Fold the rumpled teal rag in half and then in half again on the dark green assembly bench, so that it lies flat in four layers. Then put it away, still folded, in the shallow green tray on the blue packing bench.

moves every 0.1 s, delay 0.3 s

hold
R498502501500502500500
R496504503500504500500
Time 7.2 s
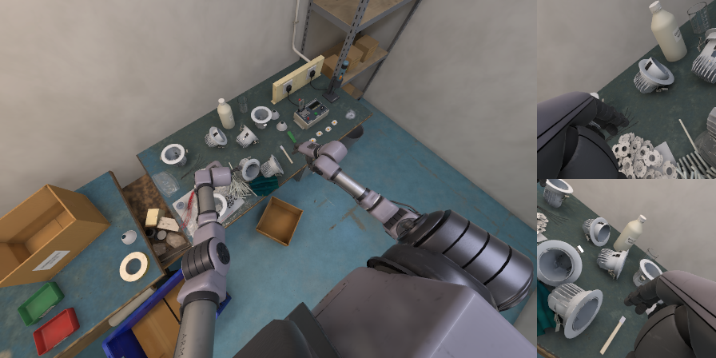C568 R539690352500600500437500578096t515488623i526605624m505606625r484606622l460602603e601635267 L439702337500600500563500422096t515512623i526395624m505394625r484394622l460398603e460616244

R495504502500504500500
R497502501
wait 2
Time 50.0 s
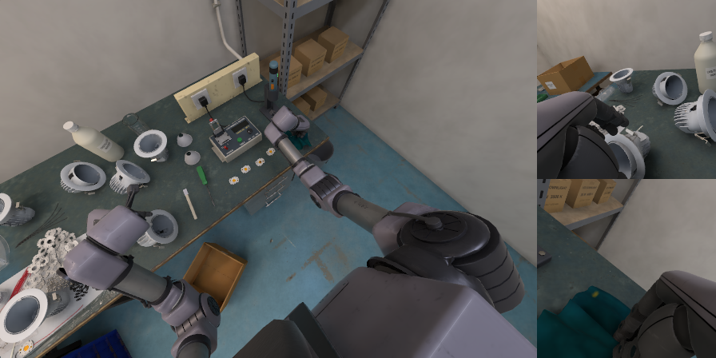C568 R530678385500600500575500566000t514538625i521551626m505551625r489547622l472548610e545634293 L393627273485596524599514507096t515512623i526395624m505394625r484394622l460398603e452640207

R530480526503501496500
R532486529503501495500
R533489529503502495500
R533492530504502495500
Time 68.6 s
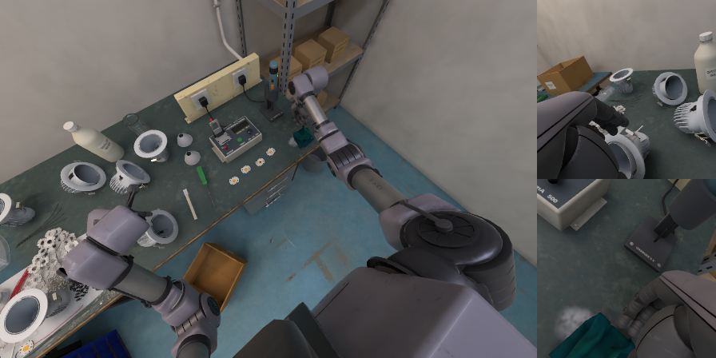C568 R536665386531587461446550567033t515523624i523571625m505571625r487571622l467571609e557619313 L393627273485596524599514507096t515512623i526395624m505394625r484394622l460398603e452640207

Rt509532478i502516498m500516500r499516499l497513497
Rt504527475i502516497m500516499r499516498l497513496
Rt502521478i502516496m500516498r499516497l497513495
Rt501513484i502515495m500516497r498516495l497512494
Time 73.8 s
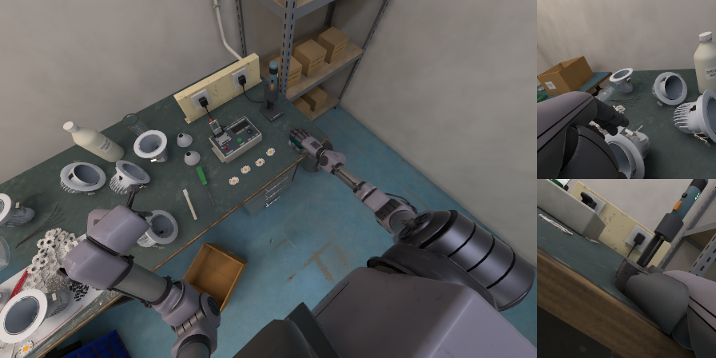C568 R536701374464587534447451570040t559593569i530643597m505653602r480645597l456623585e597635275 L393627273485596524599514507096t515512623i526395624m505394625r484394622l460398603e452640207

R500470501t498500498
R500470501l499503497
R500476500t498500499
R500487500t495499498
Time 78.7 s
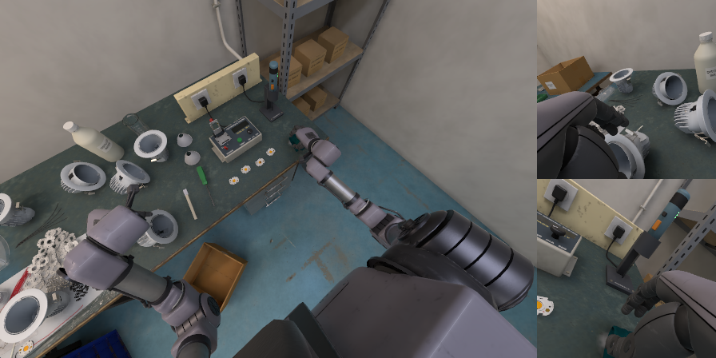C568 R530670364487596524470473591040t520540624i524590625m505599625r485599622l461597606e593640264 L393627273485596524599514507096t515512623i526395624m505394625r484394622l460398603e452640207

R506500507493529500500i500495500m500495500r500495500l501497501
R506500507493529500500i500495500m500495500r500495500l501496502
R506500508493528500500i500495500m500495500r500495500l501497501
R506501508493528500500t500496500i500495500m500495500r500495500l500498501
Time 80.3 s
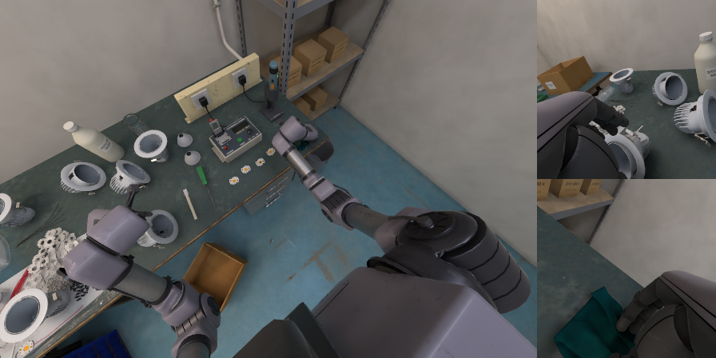C568 R537680372500600500577500563028t515527624i522566625m505574625r487574622l465579609e555640283 L393627273485596524599514507096t515512623i526395624m505394625r484394622l460398603e452640207

Rt500498500i500495500m500496500r500495500l501496500
Ri500495500m500496500r500495500l501496500
Rm500496500r500495500l501496500
Rm500496500r500495500l501495500
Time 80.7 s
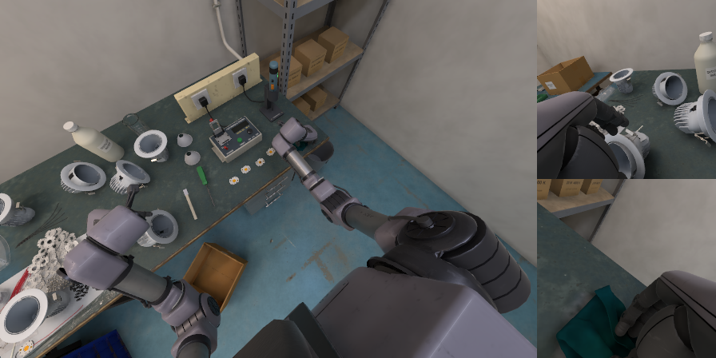C568 R537681372500600500577500564024t515525624i522560626m505569625r487568622l466574609e555640283 L393627273485596524599514507096t515512623i526395624m505394625r484394622l460398603e452640207

Rm500496500r500495500l501495500
R500497500t500501500i501512500m500504500r499506500l500499500
R501492500500501499500t500499500i501513500m500506500r499509500l499503500
R500487500m500506500
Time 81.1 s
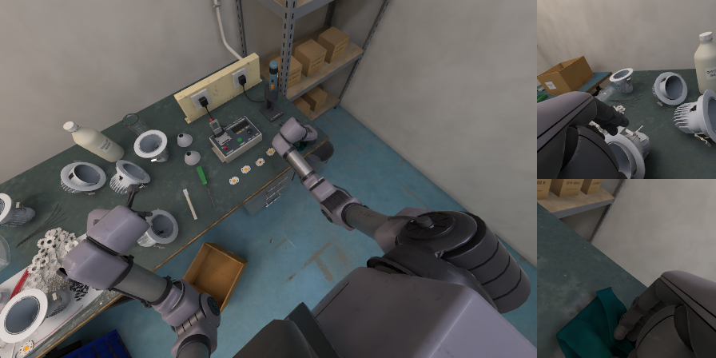C568 R537681372500600500577500564021t515524624i521556626m505564625r488562622l467569609e555640283 L393627273485596524599514507096t515512623i526395624m505394625r484394622l460398603e452640207

R498486500t500499500
R497486499i500502500
R497486498
R497489498
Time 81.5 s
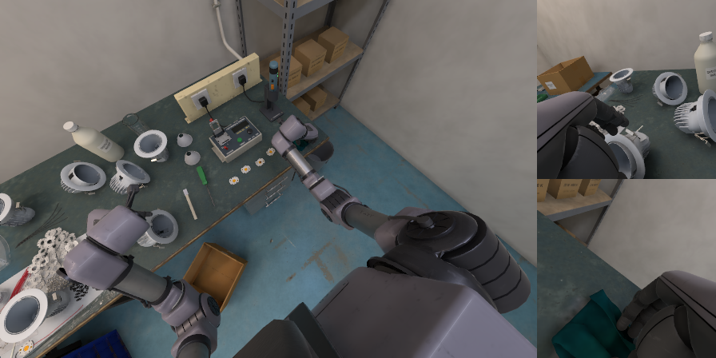C568 R537677372500600500578500563030t515524624i522569626m505569625r487570622l467571609e555640283 L393627273485596524599514507096t515512623i526395624m505394625r484394622l460398603e452640207

hold
hold
hold
R498501501t500503500i500496500m500497500r500497500l501497500
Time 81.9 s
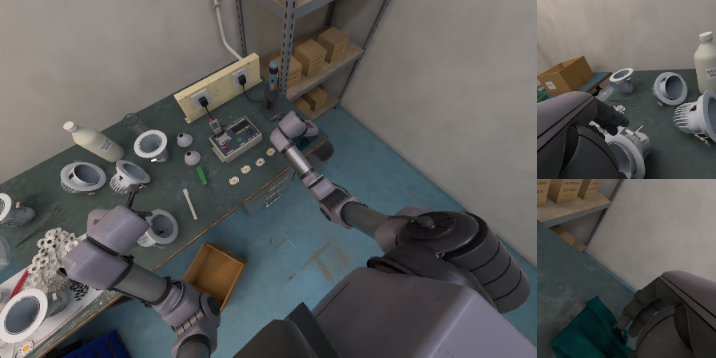C568 R536672372501600500578499563031t515523624i523570626m505570625r487570622l467571609e554640284 L393627273485596524599514507096t515512623i526395624m505394625r484394622l460398603e452640207

R496501502t500505500i499494500m500495500r500495500l501495500
R495501502501500500500
R495500502t500504500i499494500m500495500r500495500l501495500
R495501502t500503500i499494500m500495500r500495500l501495500
R495501502500500499500t500503500i499494499m500495500r500495500l501495500
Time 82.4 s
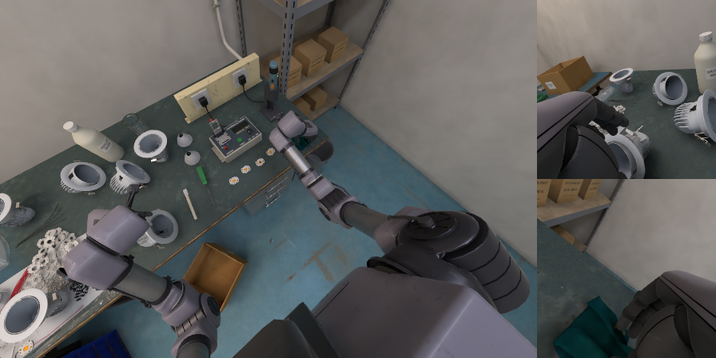C568 R535672372501600500578500563026t515526624i522567626m505567625r487568622l467569610e553640284 L393627273485596524599514507096t515512623i526395624m505394625r484394622l460398603e452640207

R496501502t500504500i499494499m500495500r500495500l501494500
R496501502i500496500m500495500r500495500l501495500
R496501502501500500500t500504500
R495501502t500504500
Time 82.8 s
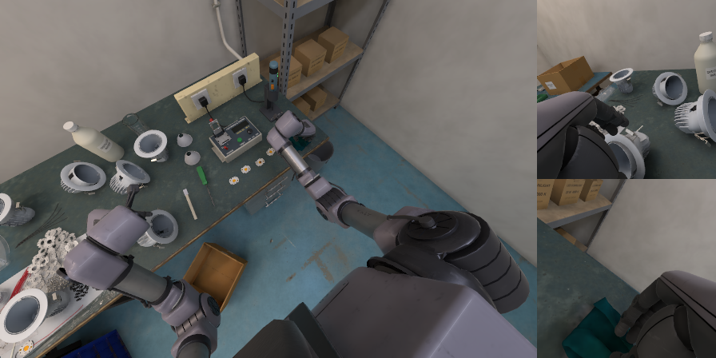C568 R533672373501600501578499563015t515530624i522560626m505561625r488562622l469562610e550639285 L393627273485596524599514507096t515512623i526395624m505394625r484394622l460398603e452640207

R495501502t500504500r500499500
R496502502t501502500i500499500m500499500
R498505501t501509497i500495498m500497499
R500508500t501500500i500500499m500501500
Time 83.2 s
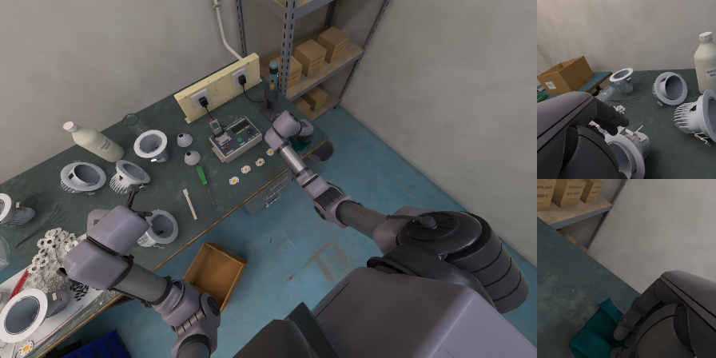C568 R532673374502600502578498563007t515534624i521556626m505556625r488557622l470558610e548639285 L393627273485596524599514507096t515512623i526395624m505394625r484394622l460398603e452640207

R500510500t500500501i500502500m500501500
R500511500
R501511501
R502510501
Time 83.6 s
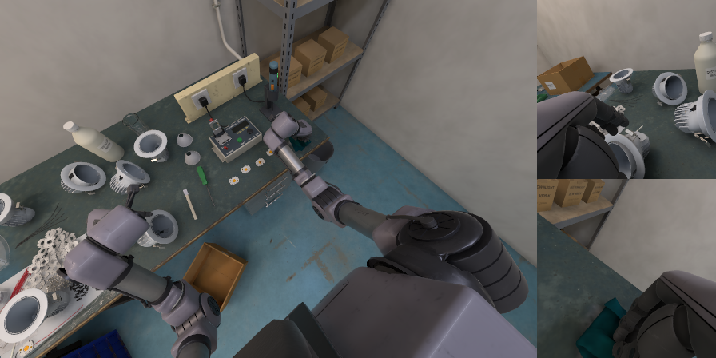C568 R530675374501600502578498563000t516540623i521553624m505554625r488556622l470557610e547638285 L393627273485596524599514507096t515512623i526395624m505394625r484394622l460398603e452640207

R503509502
R503508502
R502505501
hold
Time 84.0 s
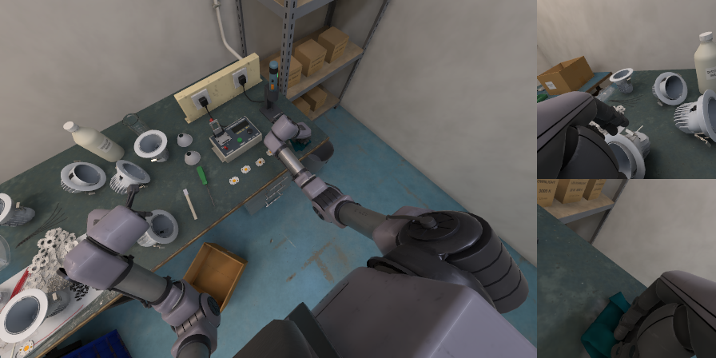C568 R531679374502600502578498563003t515538625i521556625m505556625r488556622l470557610e548639285 L393627273485596524599514507096t515512623i526395624m505394625r484394622l460398603e452640207

hold
hold
R500502501501499498500t500497499i500504500m500503500r500503500l499503500
R501503502501499497500t500493499i501508500m500507500r499507500l499506500
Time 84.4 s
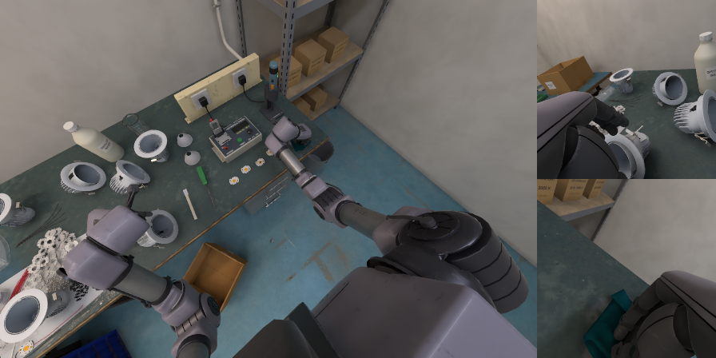C568 R532681375501600502578498563003t515538625i521556625m505556625r488556622l470557610e548639285 L393627273485596524599514507096t515512623i526395624m505394625r484394622l460398603e452640207

R501502502t500490500i501511500m500510500r499509500l498509500
R502501502t500486500i501512500m500511500r499509500l498510500
R502501502t500483500i501511500m500511500r499510500l498511500
R502501501t500480499i501510500m500511500r499511500l498510500
R502501501t500478499i501510500m500511500r499511500l498511500
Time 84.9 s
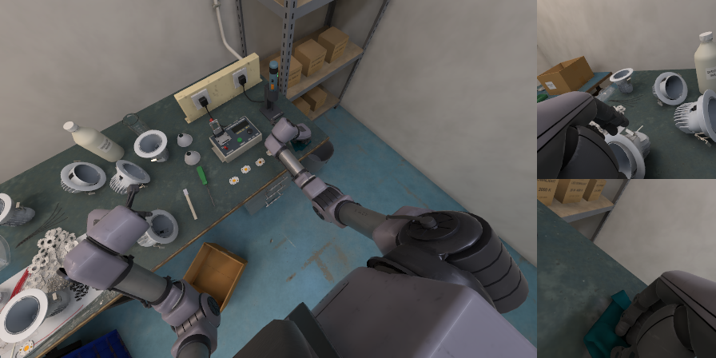C568 R532682376504600503577495564014t515533624i522563625m505562625r488562622l469563610e547639285 L393627273485596524599514507096t515512623i526395624m505394625r484394622l460398603e452640207

R502501501t500478499i501511501m500511501r499512500l498510500
R502500501t500479498i501513500m500512500r499512500l498511500
R501501501t500483498i501512500l499505500
R502501502t500492500i501510500l500502500
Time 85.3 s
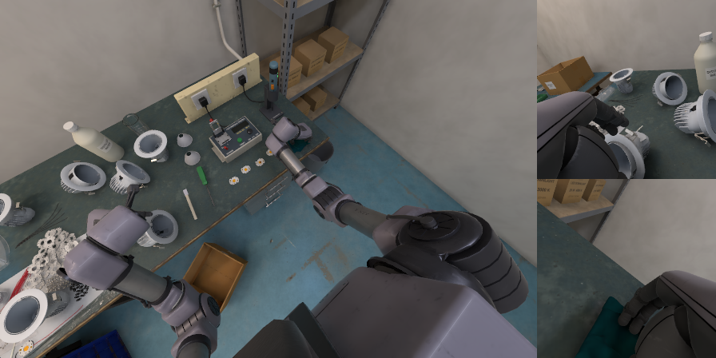C568 R533682377504600503577495563047t515514623i523576625m505576625r487575622l466576610e548638286 L393627273485596524599514507096t515512623i526395624m505394625r484394622l460398603e452640207

Rt500504502i500501500m500499500r500501500l500500499
R502499502t500521503i499490500m500494500r500496500l500498500
R502499502t501535500i499481499m500491499r501493500l501495500
R502500502t502543495i498478497m500489498
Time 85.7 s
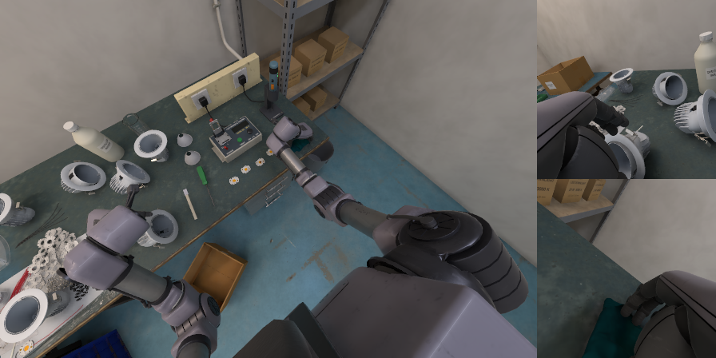C568 R534682377504600502577495563080t515493622i524589625m505588625r486587622l464585610e549638286 L393627273485596524599514507096t515512623i526395624m505394625r484394622l460398603e452640207

R502500502t502529494i499483497m500489498r501493500l501494500
R502500502t501512497i499488499m500488500r501492500l502493500
R502500502t499496501i500495500m500490500r501490500l502490500
R502500502t499491503i500498501m500493501r501489500l502490500
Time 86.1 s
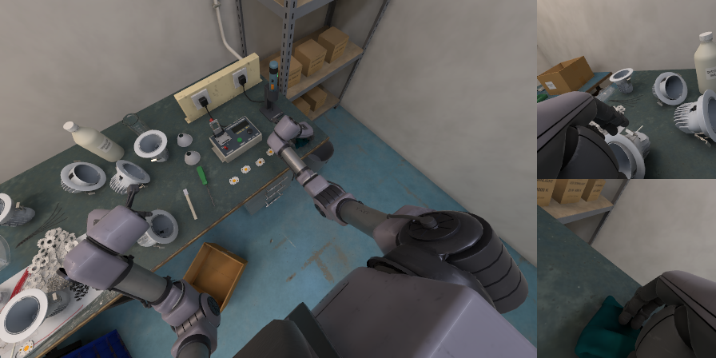C568 R534682378504600503577495564035t516526623i523572624m505579624r486581622l465581610e549638287 L393627273485596524599514507096t515512623i526395624m505394625r484394622l460398603e452640207

R502500502t499492503i500500501m500496501r501489500l502489500
R502500502t499494502r501490500l502490500
R502500502t499496501i500500501m500498501r501492500
Rl501495499
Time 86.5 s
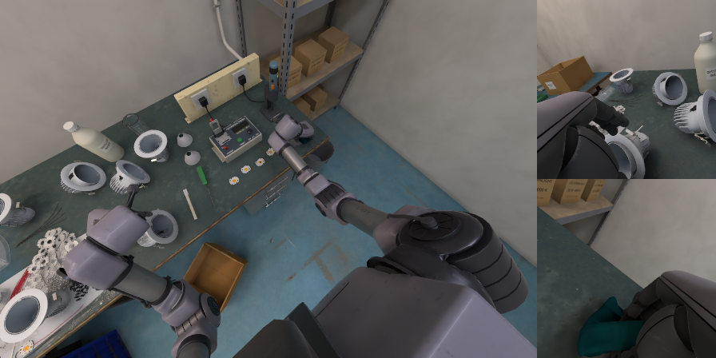C568 R535682379504600503577495563015t516534621i522562623m505566624r487570622l467571610e550638287 L393627273485596524599514507096t515512623i526395624m505394625r484394622l460398603e452640207

Rm500498500r500497500
Rt500499501r500498500l501498500
hold
Rt500499500
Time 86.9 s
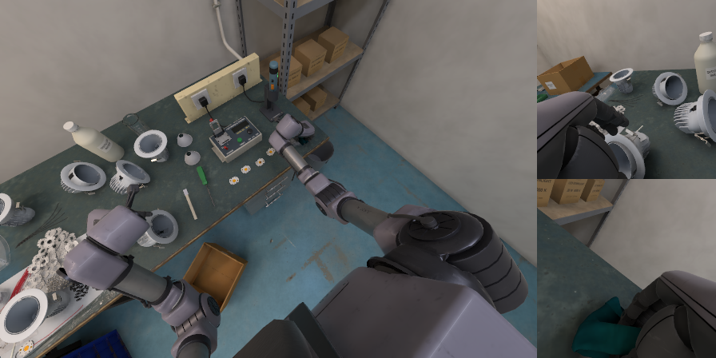C568 R536682380504600503577495564021t515527623i522562625m505564625r488559622l469560609e550637288 L393627273485596524599514507096t515512623i526395624m505394625r484394622l460398603e452640207

Rt500497500i500504500m500504500r500505500l499504501
Rt500492500i501511501m500511501r499513500l497512501
Rt500489500i501516500m500515500r499516500l497516500
Rt500491500i501513500m500513500l497513500
Rr499511500l498509499
Rl499506499
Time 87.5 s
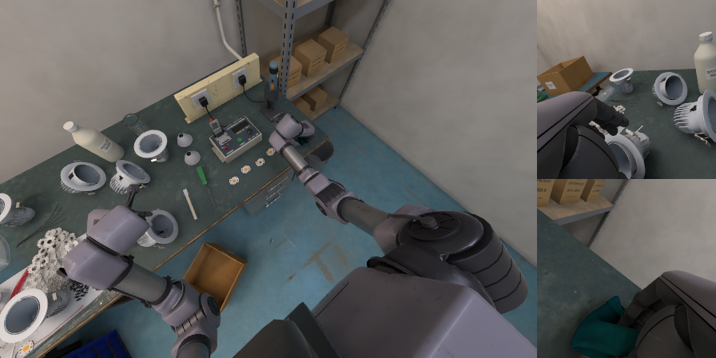C568 R536682380504600503577495563028t515524624i522566625m505567625r488563622l469563610e550637288 L393627273485596524599514507096t515512623i526395624m505394625r484394622l460398603e452640207

hold
R500499500
hold
R500498500
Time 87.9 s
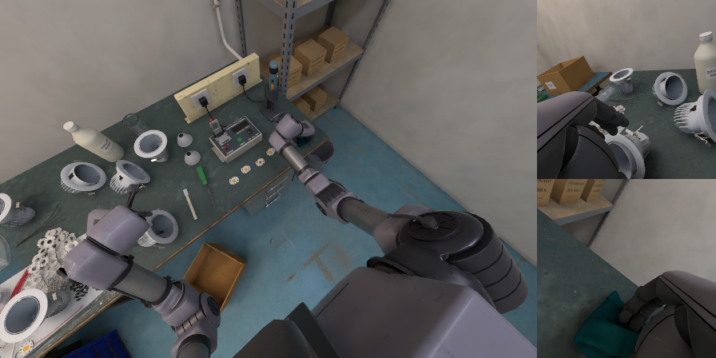C568 R536682380504600503577495563049t515515624i523579625m505580625r486578622l465578610e550637288 L393627273485596524599514507096t515512623i526395624m505394625r484394622l460398603e452640207

R500493500
R500487500
R500482500
R500480500500501501500
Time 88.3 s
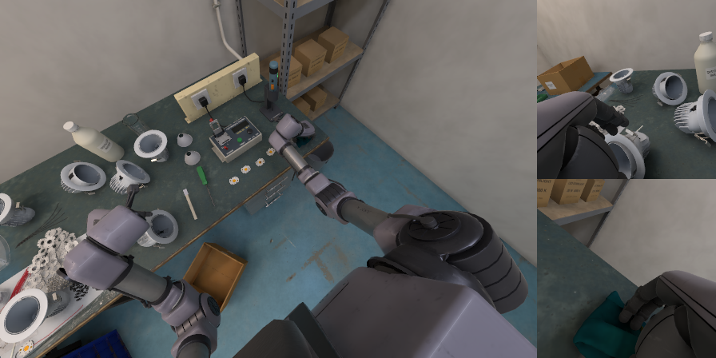C568 R536681380504600503577495563050t515515624i523579625m505580625r486580622l465580609e550637288 L393627273485596524599514507096t515512623i526395624m505394625r484394622l460398603e452640207

R500479500
R500479501
R500480501
R500483500
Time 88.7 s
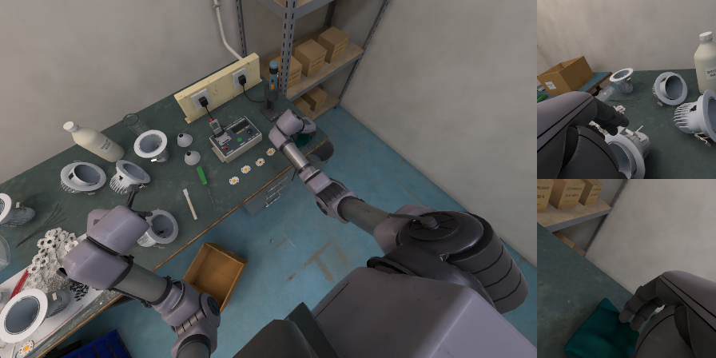C568 R536675379503600503577496563050t515515624i523579625m505580625r486580622l465580609e551637289 L393627273485596524599514507096t515512623i526395624m505394625r484394622l460398603e452640207

R500490500
hold
hold
R500500500
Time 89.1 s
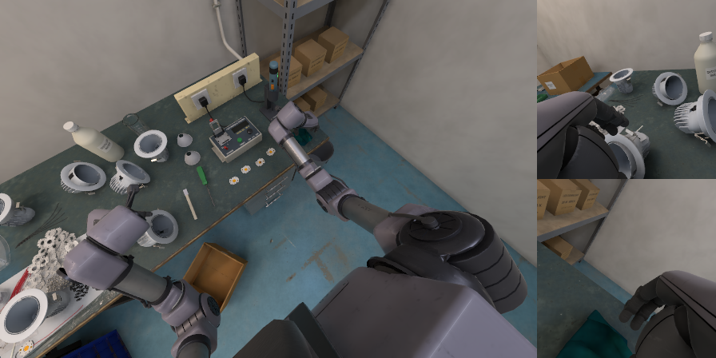C568 R536666380503600503578496563050t515515624i523579625m505580625r486580622l465580609e551636290 L393627273485596524599514507096t515512623i526395624m505394625r484394622l460398603e452640207

Rt508508500i501508500m500508500r499509500l500500501
Rt517514502i501507501m500516501r499516500l498509499
Rt516526496i502516499m500516501r499516499l497513497
Rt514534486i502516498m500516499r499516498l497513496
Rt511535482i502516497m500516498r499516497l497513495
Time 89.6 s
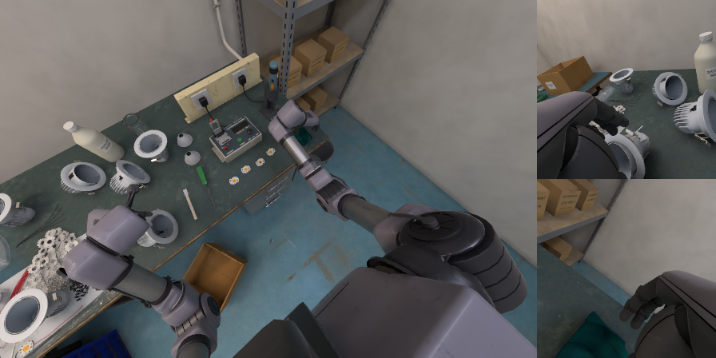C568 R536665380503600503578496563050t519518624i524583625m505584625r486584622l465580610e551636291 L393627273485596524599514507096t515512623i526395624m505394625r484394622l460398603e452640207

Rt507531478i502515496m500516497r499515496l497512494
Rt503526477i502515495m500516496r499515495l497512494
Rt500521479i502515494m500516495r499515494l498510494
Rt500515484i502515493m500516494r499515493l498509493
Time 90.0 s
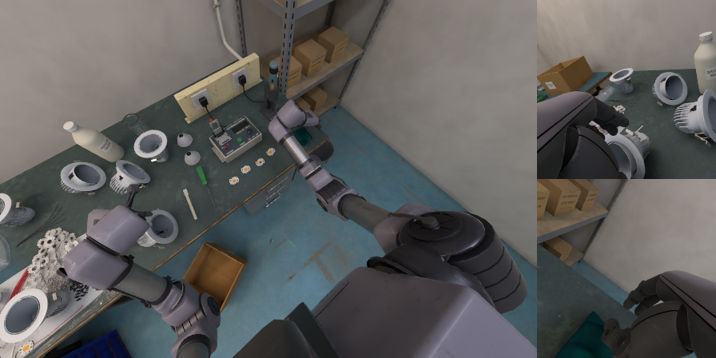C568 R536665380503600503578496563033t539556611i526602623m505606625r484606620l461597605e551636291 L393627273485596524599514507096t515512623i526395624m505394625r484394622l460398603e452640207

Rt501508491i502514492m500515493r499514492l499506495
Rt502504495i502514491m500515492r499514491l498507494
Rt503502497i502513490m500511493r499511492l498509492
Rt503501498i501512490m500508496r499509493l498507492
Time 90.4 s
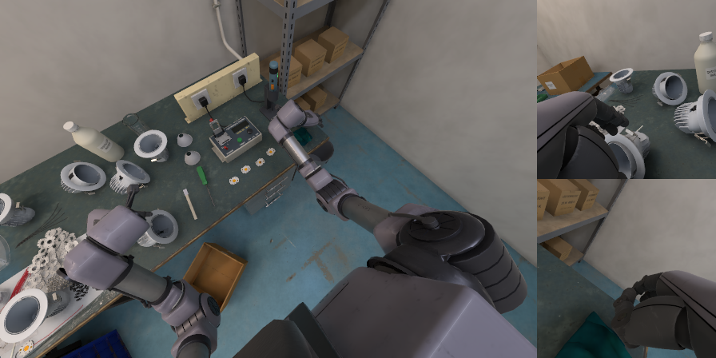C568 R536665380503600503578496563027t541581587i528621616m505626619r482625613l458610597e551636291 L393627273485596524599514507096t515512623i526395624m505394625r484394622l460398603e452640207

R500500499500499500500t504501498i501510490m500506497r499507494l499505494
R498503499502491500500t503501498i501508492l499503496
R496506499504482500500t503501498m500505498r500504496
R496508498505476499500t503501497m500505497r500503497
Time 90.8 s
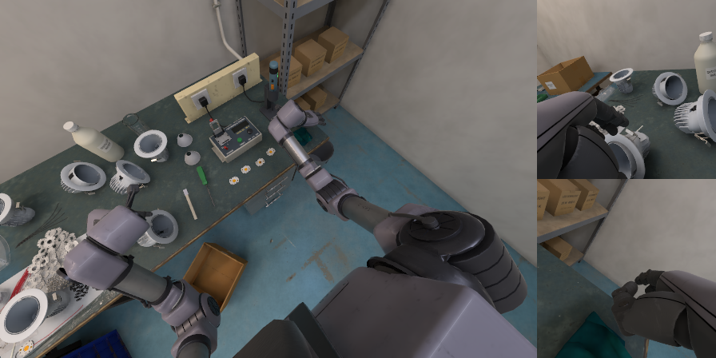C568 R536665380503600503578496563040t544584583i530637604m505640611r481639603l456619588e551636291 L393627273485596524599514507096t515512623i526395624m505394625r484394622l460398603e452640207

R495509498507473499500t503501497m500505497
R495509498507471499500t503501497m500505496
R495510498507471499500t503501497m500505496
R495509498507471499500t502501497m500504496
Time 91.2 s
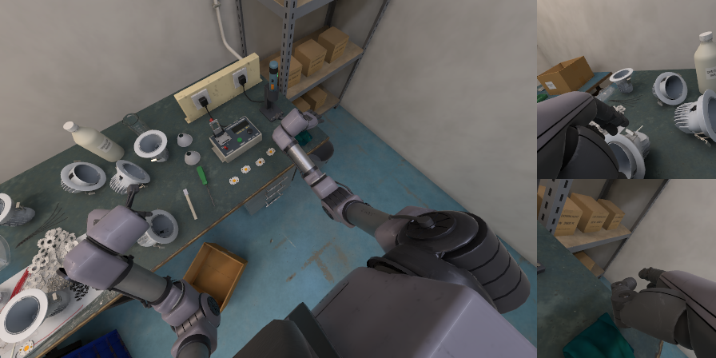C568 R534668379503600509558491581045t548585580i530643597m505646608r480644598l456622585e556639285 L393627273485596524599514507096t515512623i526395624m505394625r484394622l460398603e452640207

R495509498507471499500t502502497m500503497
R495509498507471499500t502502497
R495511499508471500500t502502497
R496514499509471502500t502501496
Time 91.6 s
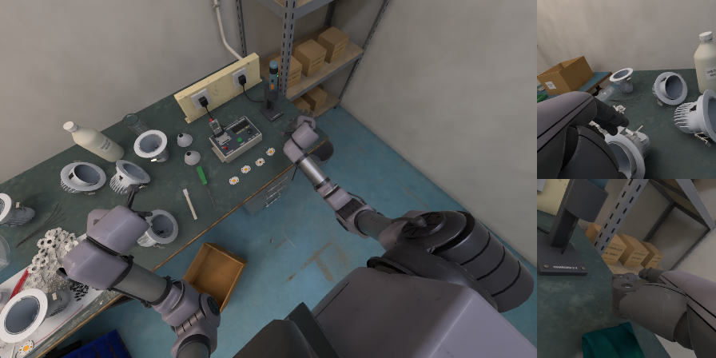C568 R532672379499598519519481596046t551587576i530643597m505652603r480645597l456622585e567643277 L393627273485596524599514507096t515512623i526395624m505394625r484394622l460398603e452640207

R497519499509471503500t501501496
R498525499510473505500t501502496
R498529500511474507500t501502496
R499526500510479507500
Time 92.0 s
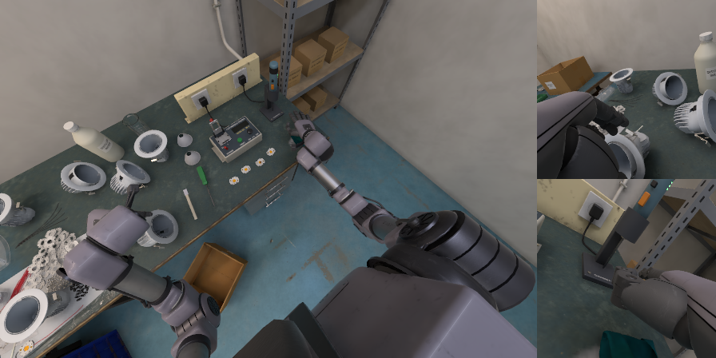C568 R529677379489595528478470593045t554589572i530643597m505654602r480645597l456622585e581642272 L393627273485596524599514507096t515512623i526395624m505394625r484394622l460398603e452640207

R501519501508484506500
R500516501505489504500
R498515499503494502500
R495514496
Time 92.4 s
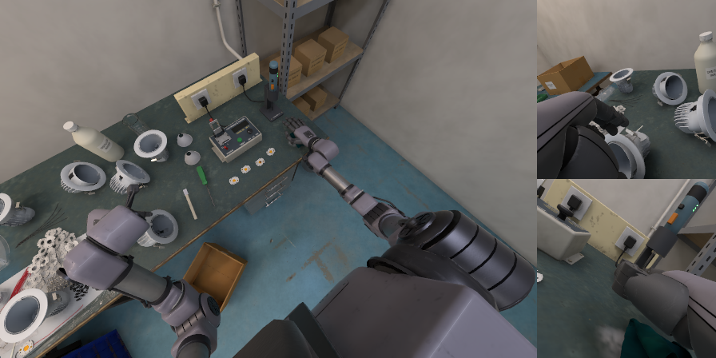C568 R528687378470589535452455575043t555591568i530643597m505654602r480645597l456622585e588639272 L393627273485596524599514507096t515512623i526395624m505394625r484394622l460398603e452640207

R492514493
R491513493
R491512494
R492511494
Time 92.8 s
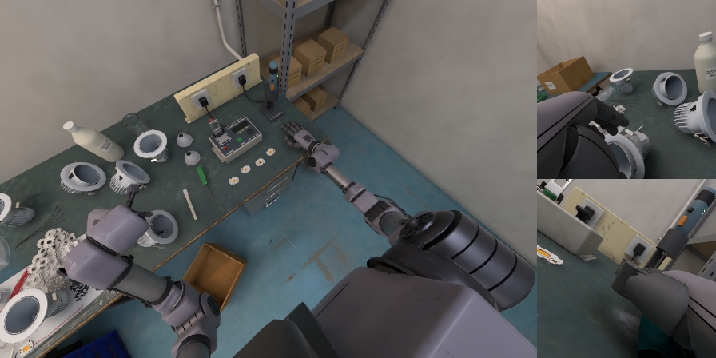C568 R526693378465587536447450569043t555591567i530643597m505654602r480645597l456622585e589638274 L393627273485596524599514507096t515512623i526395624m505394625r484394622l460398603e452640207

R493510494
R494510495
R496508497t501500501
R497506498t503501501
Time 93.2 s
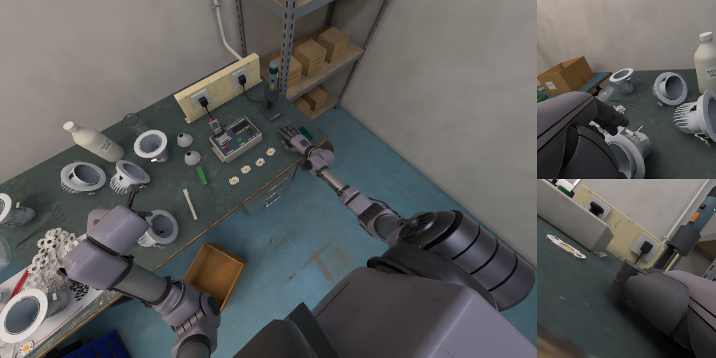C568 R523698375465587536447450569043t555591567i530643597m505654602r480645597l456622585e585641272 L393627273485596524599514507096t515512623i526395624m505394625r484394622l460398603e452640207

Rt501502502
hold
Rt499502502
Rt501501502
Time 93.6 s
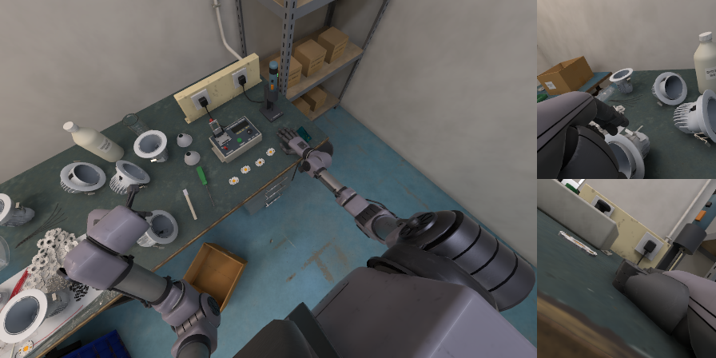C568 R521701374465587535447450569042t557591568i530643597m505654602r480645597l456622585e583641272 L393627273485596524599514507096t515512623i526395624m505394625r484394622l460398603e452640207

Rt502500502
Rt505499502
R499500499t507498502
R500492499t509497501
R499482499500500499500t510496500
R500473500t503498499
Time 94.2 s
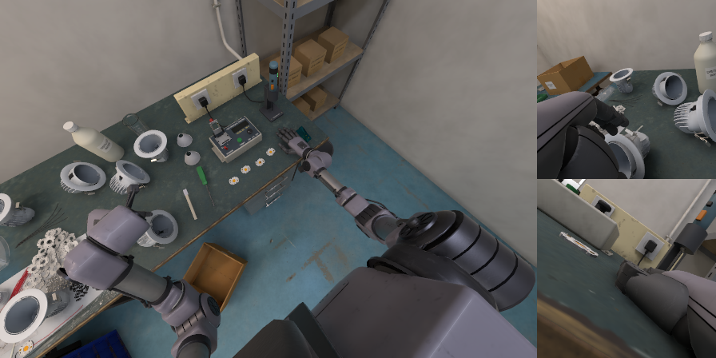C568 R521700374465587535447451569041t562593570i530643597m505654602r480645597l456622585e583641272 L393627273485596524599514507096t515512623i526395624m505394625r484394622l460398603e452640207

R500469501500500499500t494501498
R500470501499500499500t488502498
R500476500499500499500t486501497
R500487500
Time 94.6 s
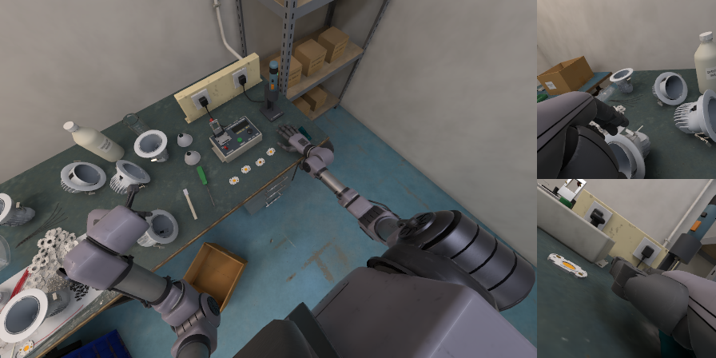C568 R521692373466587535447452569044t570590571i530643597m505654602r480645597l456622585e585641270 L393627273485596524599514507096t515512623i526395624m505394625r484394622l460398603e452640207

R500496500
Rt499500500
hold
R503498501500500499500t510491509i497475520m500463522r504460524l503486514
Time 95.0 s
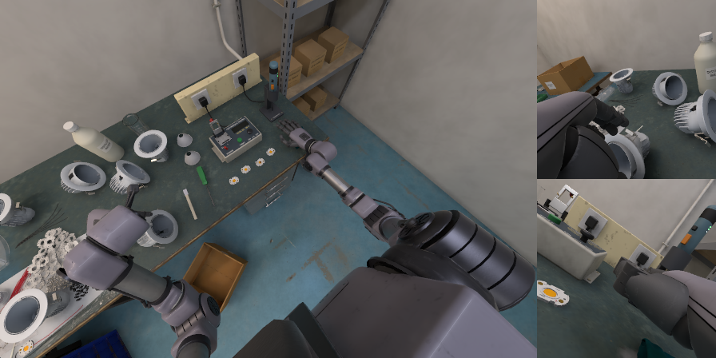C568 R521684373467588534446453570042t555591567i530643597m505654602r480645597l456622585e589640270 L393627273485596524599514507096t515512623i526395624m505394625r484394622l460398603e452640207

R510493502498500497500t513475525i494450528m500446523r505456524l506476520
R518489503496500495500t501458541i495451523m500450517r504459518l506475519
R522486503495500493500t472447546i497466510m500472504r502480504l504483510
R522485504494500493500t448451534i498483502m500488501r501488501
R521485505494500493500i499488500m500491500r501489500l501495502
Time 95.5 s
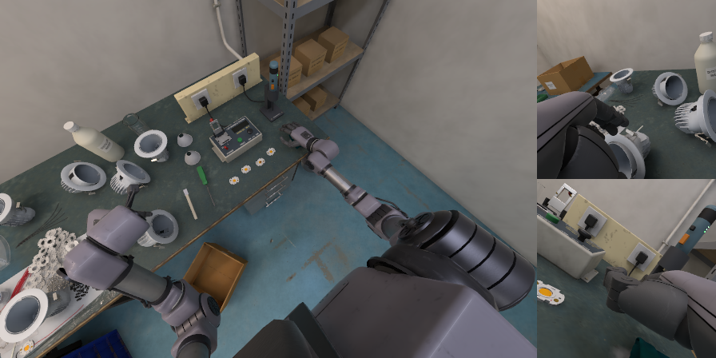C568 R524682374469590532445456571018t566577583i526609621m505612624r484607620l459606601e591639271 L393627273485596524599514507096t515512623i526395624m505394625r484394622l460398603e452640207

R520485506493500493500i499489500m500491500r501489500l501494502
R519483508492500491500i499489500m500490500r501489500l502492502
R514482511490500490500t498498500i500495500m500489500r501489500l502490501
R507481514488500490500i500496500m500489500r501490500l502490501
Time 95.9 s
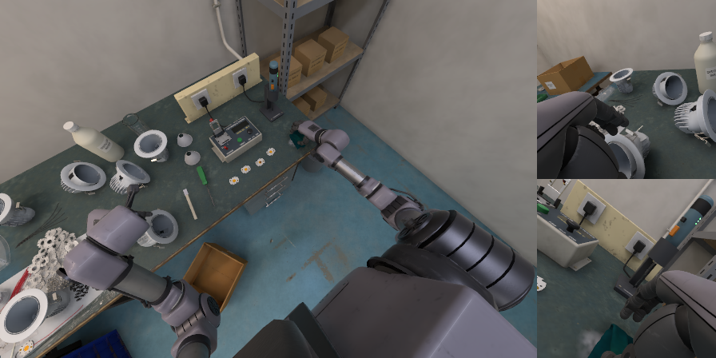C568 R534676375479595524441468574049t519523624i524582625m505591625r485589622l462593608e600632277 L393627273485596524599514507096t515512623i526395624m505394625r484394622l460398603e452640207

R501482515488500490500t500499500m500500499r500495500l502490500
R499485513489500491500t501511498i499492499m500499499r500495500l502491500
R499490508492500494500t499500500i500499500m500497500r500498500l500500499
R500496503t500499500i500501500m500496500l500499500
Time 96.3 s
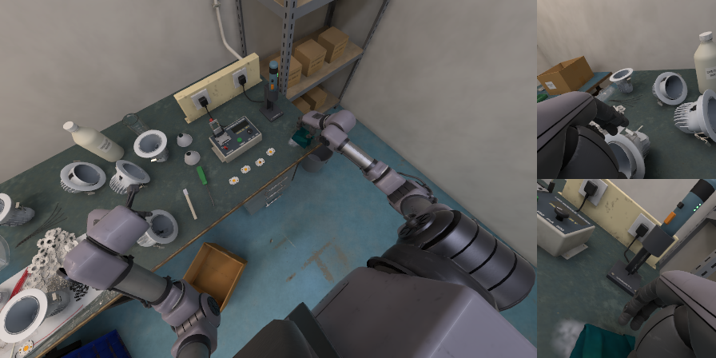C568 R539669380492599510438488577041t515520624i523574625m505578625r487576622l465580609e604625287 L393627273485596524599514507096t515512623i526395624m505394625r484394622l460398603e452640207

R500499501m500496501
R500500500500500499500m500497500
Rt500499500m500497500l500499500
hold
